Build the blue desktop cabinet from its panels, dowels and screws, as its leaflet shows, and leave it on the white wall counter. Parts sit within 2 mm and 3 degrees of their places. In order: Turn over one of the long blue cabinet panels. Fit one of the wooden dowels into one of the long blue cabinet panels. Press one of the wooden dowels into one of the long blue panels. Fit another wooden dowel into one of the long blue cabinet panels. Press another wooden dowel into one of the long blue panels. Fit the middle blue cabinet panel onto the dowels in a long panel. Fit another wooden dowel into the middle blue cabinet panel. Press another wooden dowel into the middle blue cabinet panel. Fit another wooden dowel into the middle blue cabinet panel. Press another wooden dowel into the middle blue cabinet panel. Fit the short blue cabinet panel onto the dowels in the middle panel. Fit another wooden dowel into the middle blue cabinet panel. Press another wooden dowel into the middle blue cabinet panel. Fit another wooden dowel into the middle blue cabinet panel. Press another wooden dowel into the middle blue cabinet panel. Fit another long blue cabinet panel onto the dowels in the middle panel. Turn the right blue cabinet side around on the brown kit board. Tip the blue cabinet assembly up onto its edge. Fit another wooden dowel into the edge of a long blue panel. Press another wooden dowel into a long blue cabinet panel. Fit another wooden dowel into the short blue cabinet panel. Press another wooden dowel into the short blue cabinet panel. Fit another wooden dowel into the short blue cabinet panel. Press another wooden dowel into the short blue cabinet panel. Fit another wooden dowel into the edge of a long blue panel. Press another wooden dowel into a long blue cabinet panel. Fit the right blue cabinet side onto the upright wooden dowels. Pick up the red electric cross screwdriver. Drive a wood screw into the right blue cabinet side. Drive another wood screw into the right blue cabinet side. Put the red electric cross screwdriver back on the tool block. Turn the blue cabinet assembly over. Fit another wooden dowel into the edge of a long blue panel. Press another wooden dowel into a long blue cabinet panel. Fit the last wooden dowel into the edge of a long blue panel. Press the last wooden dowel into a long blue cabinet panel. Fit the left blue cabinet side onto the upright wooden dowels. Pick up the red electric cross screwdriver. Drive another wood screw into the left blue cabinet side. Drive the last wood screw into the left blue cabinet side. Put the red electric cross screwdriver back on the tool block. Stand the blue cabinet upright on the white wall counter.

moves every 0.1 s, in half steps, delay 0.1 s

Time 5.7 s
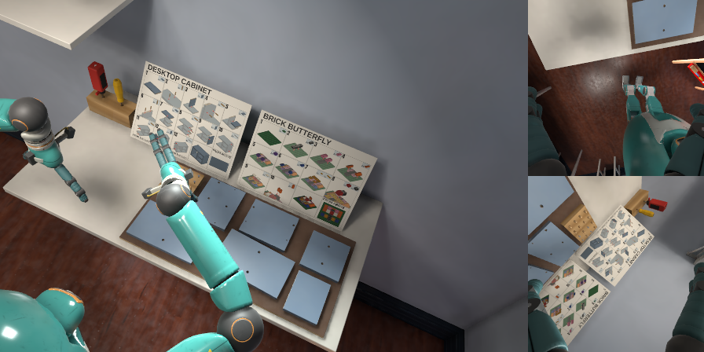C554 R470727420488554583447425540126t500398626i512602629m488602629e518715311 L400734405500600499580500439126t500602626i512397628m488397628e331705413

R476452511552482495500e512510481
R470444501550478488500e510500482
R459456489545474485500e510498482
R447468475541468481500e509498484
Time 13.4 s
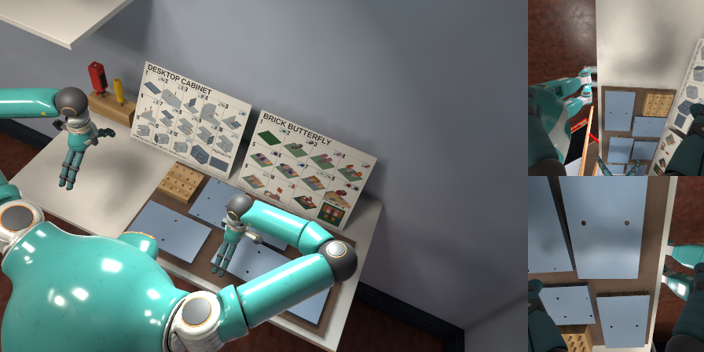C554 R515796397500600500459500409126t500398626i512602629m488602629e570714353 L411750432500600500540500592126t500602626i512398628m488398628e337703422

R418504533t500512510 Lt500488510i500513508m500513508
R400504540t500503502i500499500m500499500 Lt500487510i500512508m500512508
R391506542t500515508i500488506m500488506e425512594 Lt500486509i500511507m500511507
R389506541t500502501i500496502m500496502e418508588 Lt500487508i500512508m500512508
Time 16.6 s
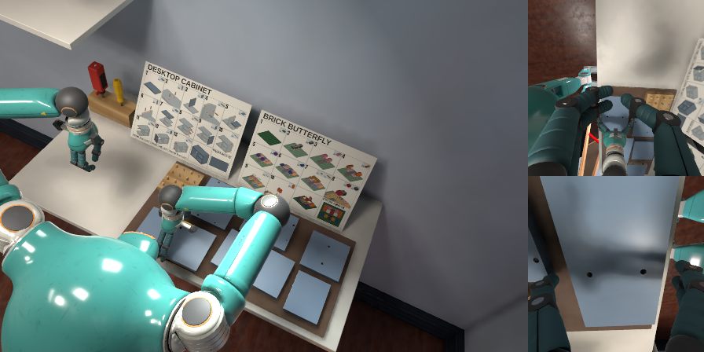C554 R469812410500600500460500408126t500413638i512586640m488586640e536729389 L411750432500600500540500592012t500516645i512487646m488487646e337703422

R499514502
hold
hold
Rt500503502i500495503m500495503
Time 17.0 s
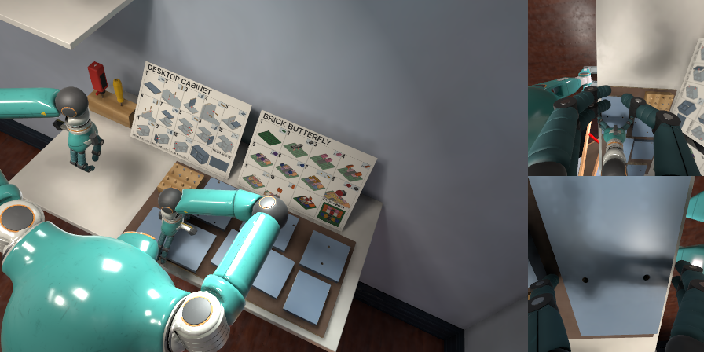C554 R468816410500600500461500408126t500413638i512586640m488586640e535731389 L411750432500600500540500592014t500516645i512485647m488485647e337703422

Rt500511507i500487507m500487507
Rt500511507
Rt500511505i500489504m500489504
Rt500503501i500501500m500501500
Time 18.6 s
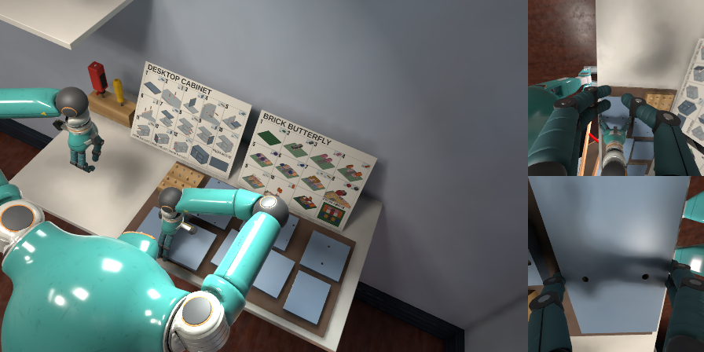C554 R468813410500600500461500408126t500422644i512575645m488575646e536730389 L411750432500600500540500592014t500516645i512485647m488485647e338703422

R497420501500466500500e503442497
R499442504500444500500e503460497
R499478502500424500500e500486500
R501492504500416500500
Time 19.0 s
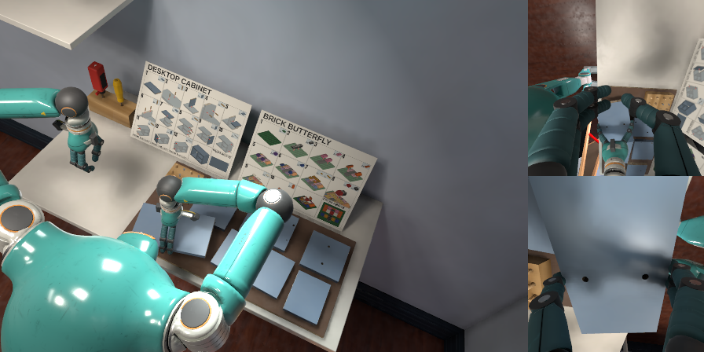C554 R468800410500600500492500400126t500422644i512575645m488574646e537721388 L411750432500600500540500592014t500516645i512485647m488485647e337703422

R499492504500414500500
R499492504501414498500
R499494504501414498500
R499496504500414500500
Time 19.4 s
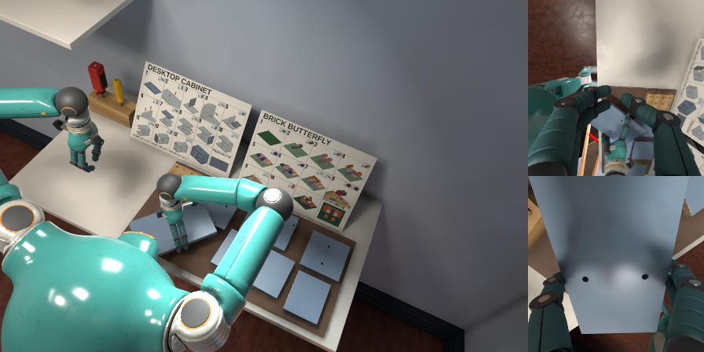C554 R468799411501600500554500416126t500422644i512575645m488574646e537720389 L411750432500600500540500592014t500516645i512485647m488485647e337703422

R499498504500414500500
R501498504500416500500
R499498504500416500500
R499500504500414500500e497496501
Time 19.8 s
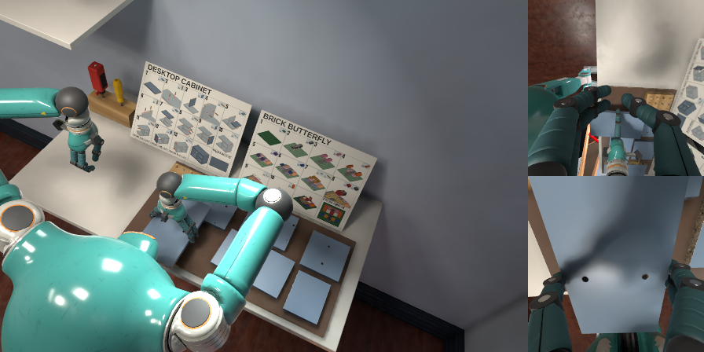C554 R468799412500600500594500465126t500422644i512575646m488574646e536720389 L411750432500600500540500592014t500516645i512485647m488485647e337703422

R499500502500414500500
R499500502500414500500
R499502504500414500500
R499502504500414500500
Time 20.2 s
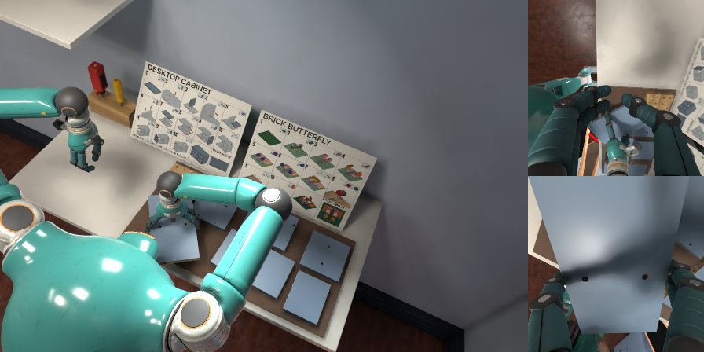C554 R468800413500600500593500537126t500422644i512575645m488574646e536721389 L411750432500600500540500592014t500516645i512485647m488485647e337703422

R499504504500414500500
R499510504500416500500
R501522503500422500500e495508503
R501542503500444500500
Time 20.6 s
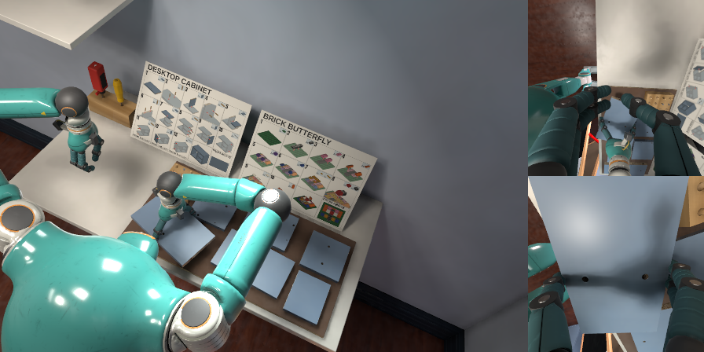C554 R468802413500600499559501581126t500422644i512575646m488574646e536722389 L411750432500600500540500592014t500516645i512485647m488485647e337703422

R500558500501468498500
R499556497
R500540500502496501500
R500522500
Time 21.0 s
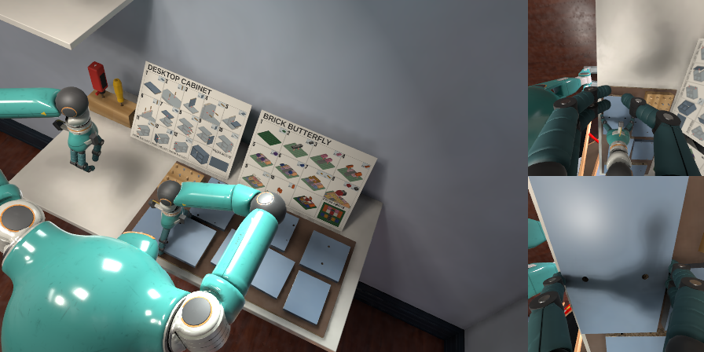C554 R468814414501600500540500592126t500422644i512575646m488574646e534729390 L411750432500600500540500592014t500516645i512485647m488485647e337703422

R500512500
R500506500
R500506500500500500500t500526508i500480506m500480506
Rt500509504i500493503m500493503
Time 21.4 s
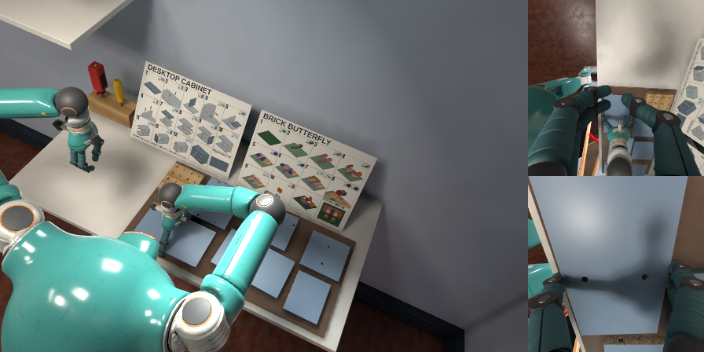C554 R468815414500600499540501592126t500421644i512574646m488574646e534730390 L411750432500600500540500592014t500516645i512485647m488485647e337703422

R501506498t500499500i500501500m500501500
Rt500498499i500502500m500502500
Rt500498498i500503499m500503499
Rt500498498i500503498m500503498
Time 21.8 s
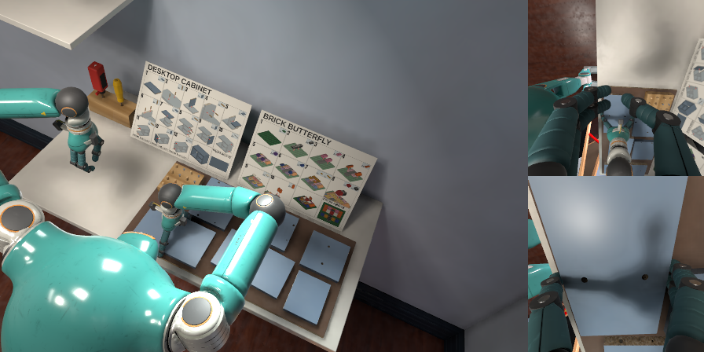C554 R468815413500600500540500592126t500418642i512577645m488577645e534730390 L411750432500600500540500592014t500516645i512485647m488485647e338703422

Rt500492494i500511493m500511493
Rt500493495i500511492m500511492
Rt500497498
Ri500502498
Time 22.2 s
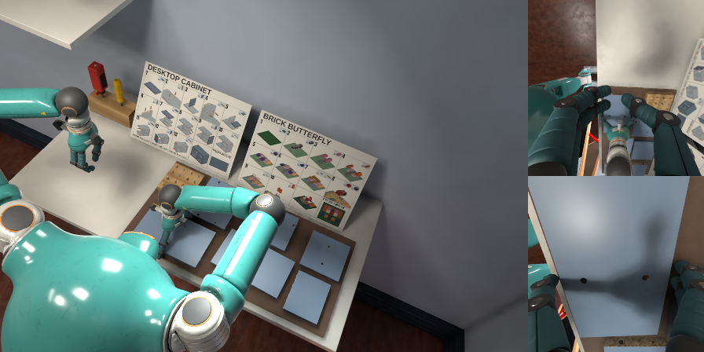C554 R468816413500600500540500592126t500411637i512587638m488586639e534730390 L411750432500600500540500592014t500516645i512485647m488485647e338703422

Ri500499501m500503498
Rm500501500
hold
Ri500499501m500499501
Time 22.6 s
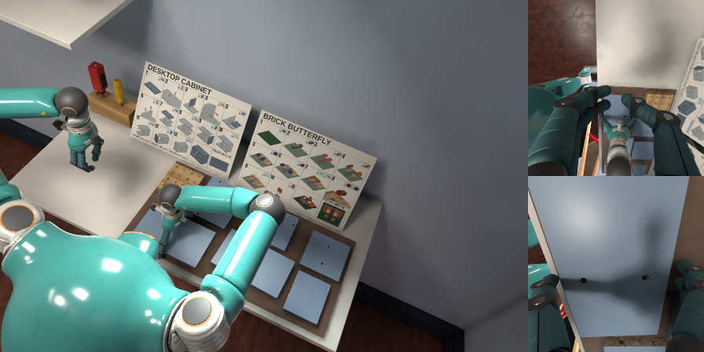C554 R468816413500600500540500592126t500412638i512587639m488588637e534730390 L411750432500600500540500592014t500516645i512485647m488485647e337703422

Rm500498501
Rm500498501
hold
R500496500m500499501 L504504501
R500476500 L520516508
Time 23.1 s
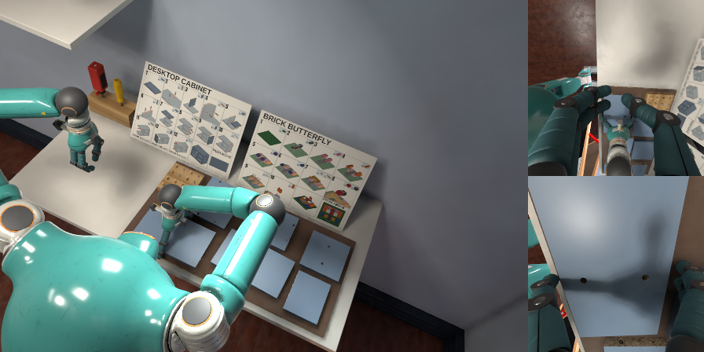C554 R468816413500600500540500592126t500412638i512586639m488587638e534730390 L411750432500600500540500592014t500516645i512485647m488485647e337703422

R508452502 L540534519
R535440509 L564552530
R562440515 L581566536
R585450518 L587570537
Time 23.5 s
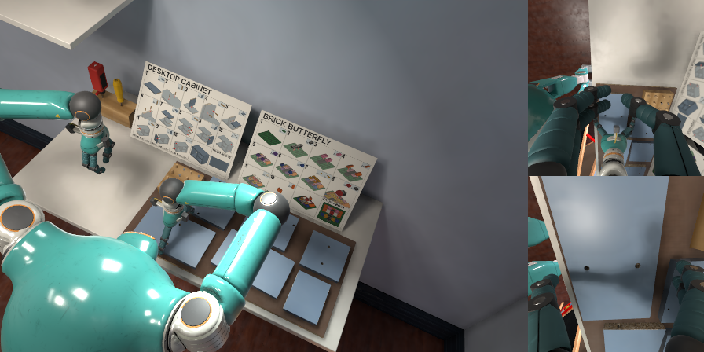C554 R473805415500600500540500592126t500412638i512586639m488586639e540722387 L422759437500600499540501592014t500516645i512485647m488485647e350709433

R597462519 L587570537
R600468521 L586570539
R600470521 L584572539
R600468521 L585572537e583538528
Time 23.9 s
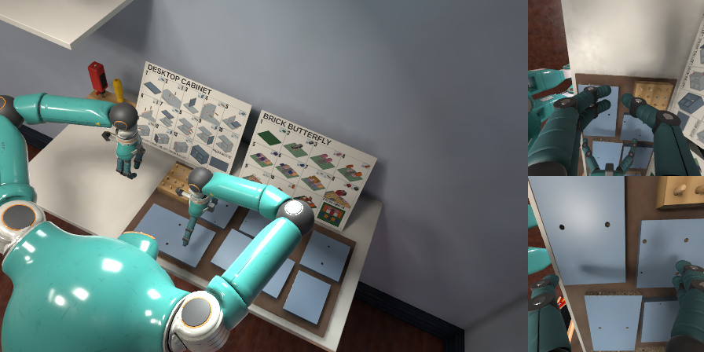C554 R491798418500600500540500592126t500412638i512586639m488586639e551718379 L438773444499600499540501591014t500516645i512485647m488485647e363717441

R598468520e540476454 L585570537501498498500
R598468520 L577566534
R596468521 L563562528
R581476517 L540558519
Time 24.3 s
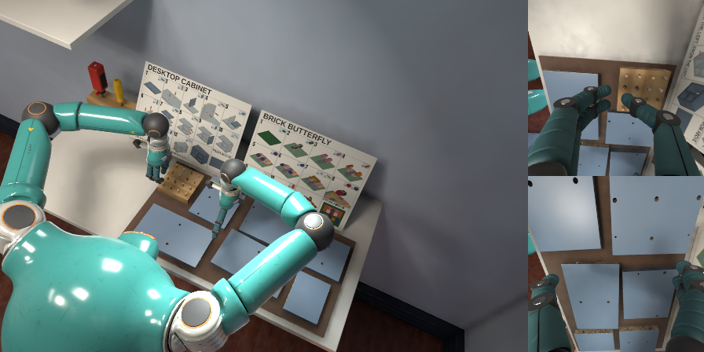C554 R512791423500600500540500592126t500412638i512586639m488586639e560714368 L456788452500600499540501592014t500516645i512485647m488485647e381725446

R565480514 L520546510
R546486508 L505534504
R530490505 L500522500
R516494503 L500512500
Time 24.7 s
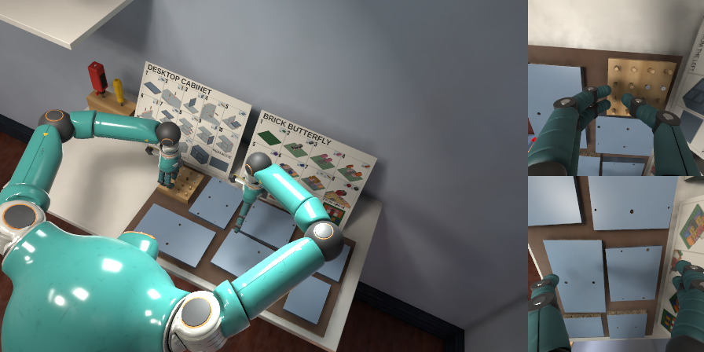C554 R527786426499600500540500592126t500412638i512586639m488586639e564713363 L462799454500600500540500592014t500516645i512485647m488485647e388732446

R506498502 L500506500
hold
hold
hold
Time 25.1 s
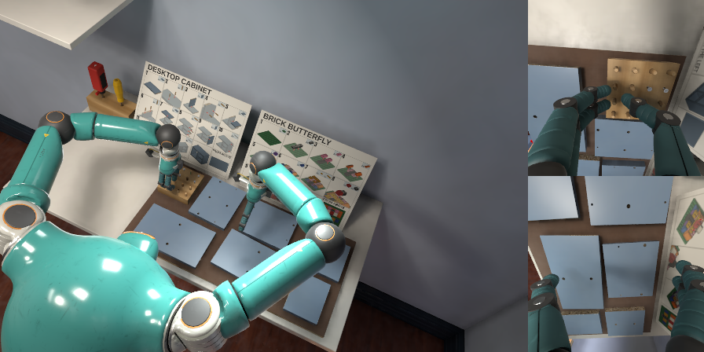C554 R529785427500600500540500592126t500412638i512586639m488586639e565713362 L462800454500600500540500592014t500516645i512485647m488485647e388733446

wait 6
L500508500
L502518501499502502500
L502526501
L502526501500502500500
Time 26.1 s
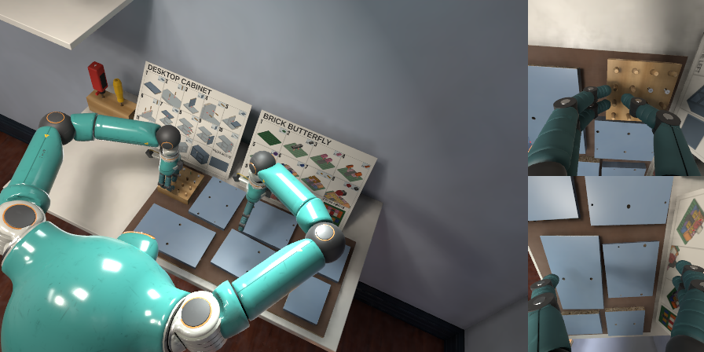C554 R529785427500600500540500592126t500412638i512586639m488586639e565713362 L462802454500600500540500592014t500516645i512485647m488485647e388734446

L500522500
L500516500
L500510500
L500506500
